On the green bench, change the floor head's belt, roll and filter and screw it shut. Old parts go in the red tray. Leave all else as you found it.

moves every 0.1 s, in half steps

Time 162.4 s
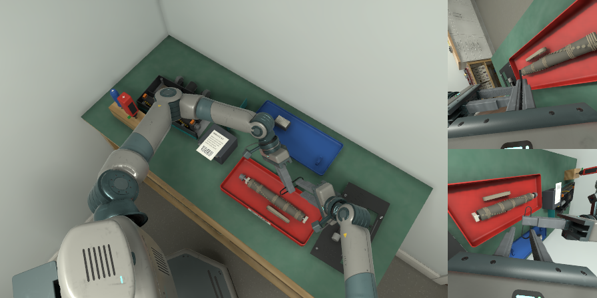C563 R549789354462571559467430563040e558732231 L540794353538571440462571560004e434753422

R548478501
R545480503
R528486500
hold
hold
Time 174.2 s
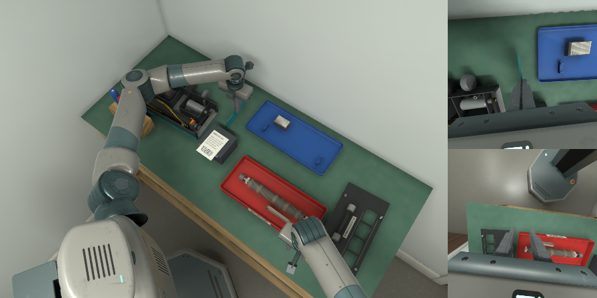C563 R538780298500600500423500563040e558689218 L493806448500600500584500445003e410737430

L483416505500500497500
L464400515496500493500
L427414532493498484500
L395440538489498477500
L370466518486500472500
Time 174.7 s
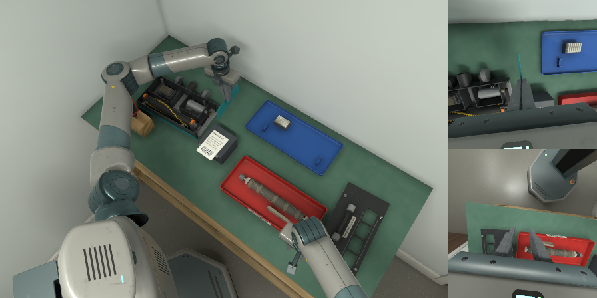C563 R538780298500600500422500563040e558689218 L482791453509600496584491446003e397727431

L363480486485500470500
L376488450486500472500
L398494429488498476500e383366452
L427502434490498481500
L451510450493500487500
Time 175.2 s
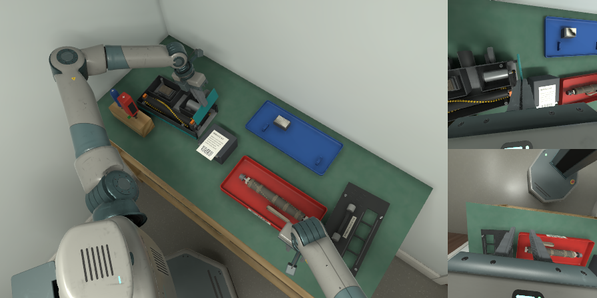C563 R537780297500600500423500563040e558689218 L460790444526596488580472448003e369699423

L472510471
L486506486497500497500
hold
L499498496
hold
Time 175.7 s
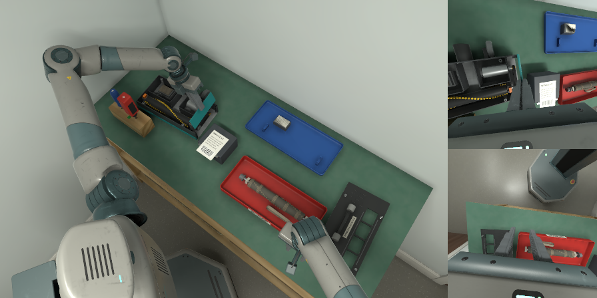C563 R538780298500600500422500563040e558689218 L458791442528595487580469448003e366695421

hold
L497510497
L497522497
L497528497
L500526497500502500500
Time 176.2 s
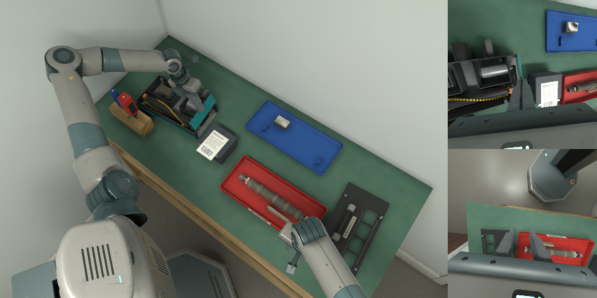C563 R538780298500600500423500563040e558689218 L458795442528595486580469448003e366696421

L500524497
L499520496
L496514493
L494506491
L496504493496500501500
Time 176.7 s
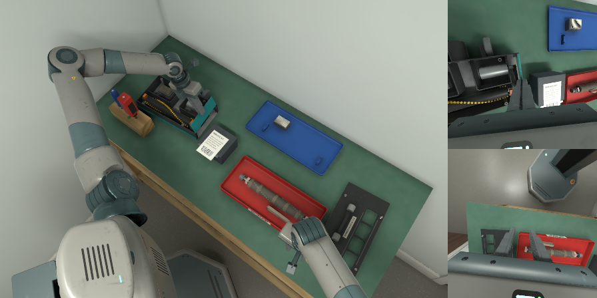C563 R538780298500600500423500563040e558689218 L458798441528595486579469447003e367698422

L499506496494502503500
L500510497493502504500
L500510497
L496506499
L493502501500500503500
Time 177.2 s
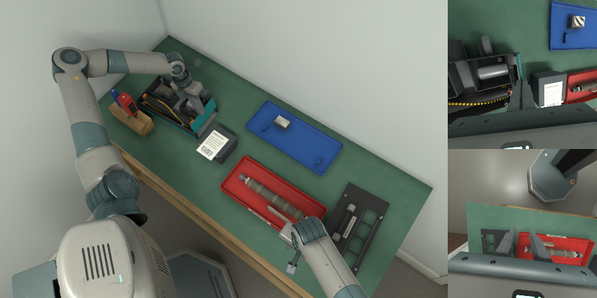C563 R538780298500600500423500563040e558689218 L458800442526595483579469448003e369700423

L496500499508500511500
L503498494514502523500
L509498492521500533500
L510500490522500534500
L510502490521500530500
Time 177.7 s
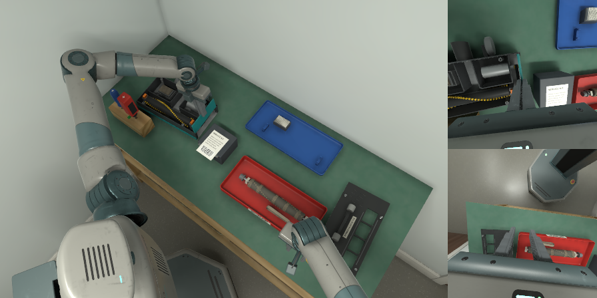C563 R538780298500600500423500563040e558689218 L459801441509599493583489445003e373705425

L509504492518500524500
L507510493511500517500
L503516494
L501526496
L500532497
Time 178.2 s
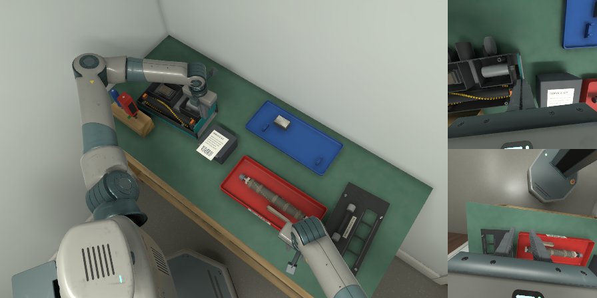C563 R537780298500600500422500563040e558689218 L460804440500600500583500445003e379712427

L500538497
L500536497
L499530499
L499522499501500499500
L500512497
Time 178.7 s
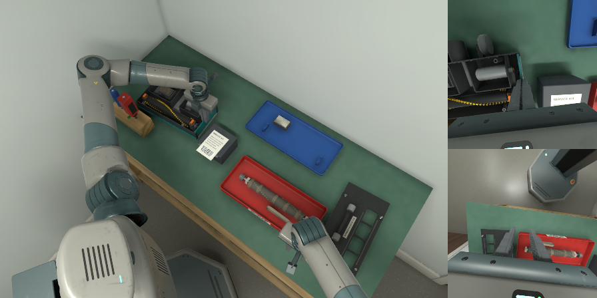C563 R538780298500600500423500563040e558689218 L460811440500600500583500445003e381715428

hold
L499500496
hold
hold
L499498499500500500513
hold
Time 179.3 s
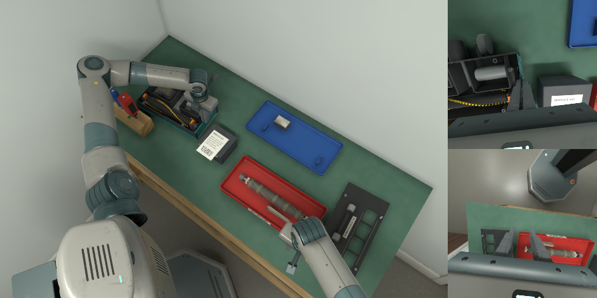C563 R538780298500600500423500563040e558689218 L460812440500600500583500445016e381715428

hold
hold
L500494497
L497478497
L494456500500496500534
L479436515500480500500
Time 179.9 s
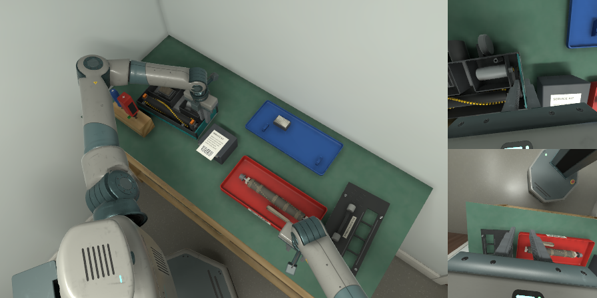C563 R538780298500600500423500563040e558689218 L460809440500600500584500445027e380714428

L459426535500460500500
L431436559500434500500
L411456575500414500500
L399476588500402500500
L394490592500396500500
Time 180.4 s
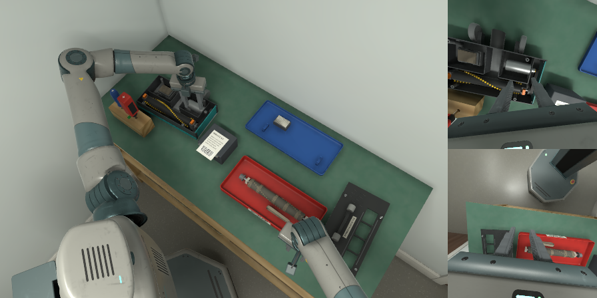C563 R537780298500600500422500563040e558689218 L447799452500600500599500486050e372702424

L393494593500394500500
L391496595501394501500
L393496593501396501500
L397496589503400500500
L407498580501410501500
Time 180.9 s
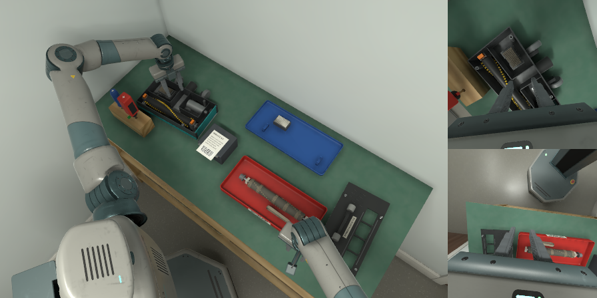C563 R538780298500600500423500563040e558689218 L428799469500600499587500550050e367694421

L420502567501424501500
L443510547501446501500
L463518528501466501500
L481514513
hold
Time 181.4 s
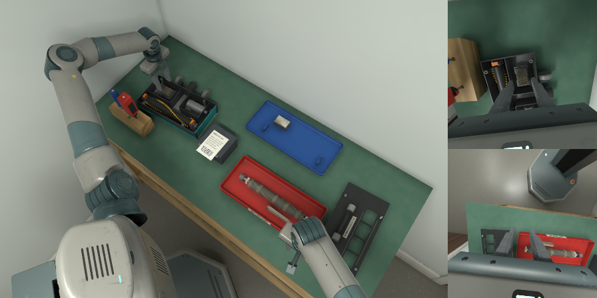C563 R537780298500600500423500563040e558689218 L415801481500600499556501583050e367695421

hold
L499498499
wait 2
L499512499501498499500
L499528499
L499546499
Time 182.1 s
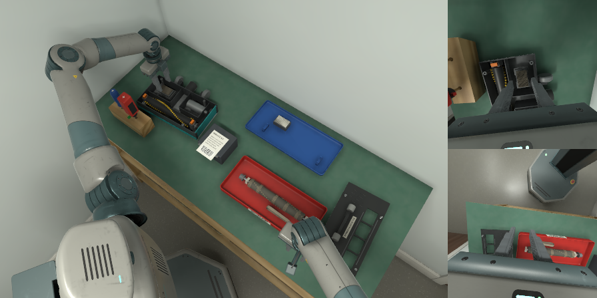C563 R538780298500600500423500563040e558689218 L415803481500600500555500583050e368696422

L499556499
L499552499
L499542499
L499522499
hold
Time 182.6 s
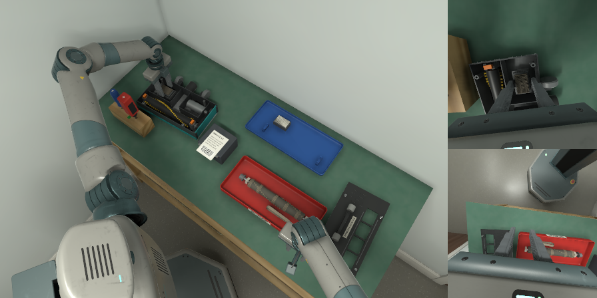C563 R538780298500600500423500563040e558689218 L415813481500600500555500584050e370700423

hold
hold
L499498499500500500485
hold
hold
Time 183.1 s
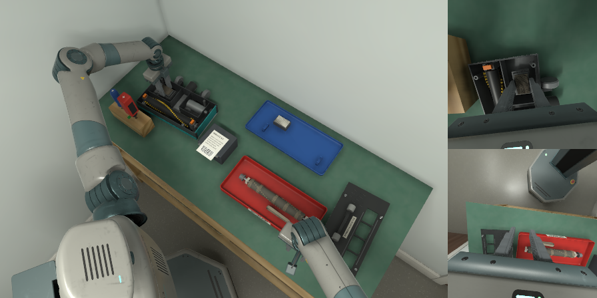C563 R538780298500600500423500563040e558689218 L415814482500600500555500584039e370701424

L499498496
L499496496
L499484496
L499468499
L499450499
L500440497
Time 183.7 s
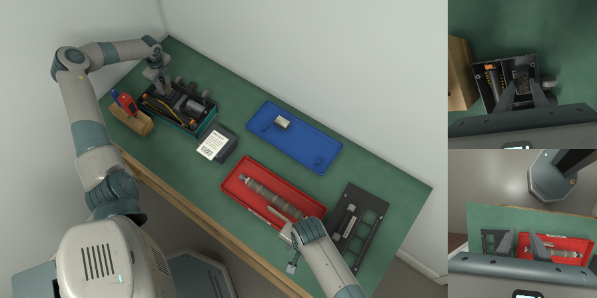C563 R538780298500600500423500563040e558689218 L415810482500600500555500584039e369699423

L499444496
L500454497
L499472496
L499484499
hold
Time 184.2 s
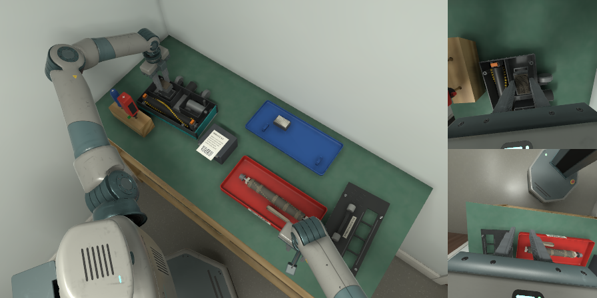C563 R538780298500600500423500563040e558689218 L415802481500600500555500584039e368695421

hold
hold
L501476496
L506454489
L524434465
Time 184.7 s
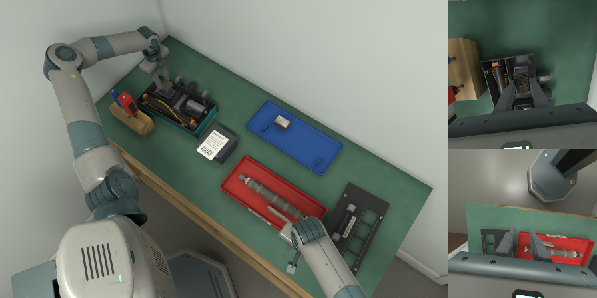C563 R538780298500600500423500563040e558689218 L415798481500600500555500584039e367694421

L546430433e482468484
L572442399e483474486
L589460374500502500500e492482491
L601478363
L604490357
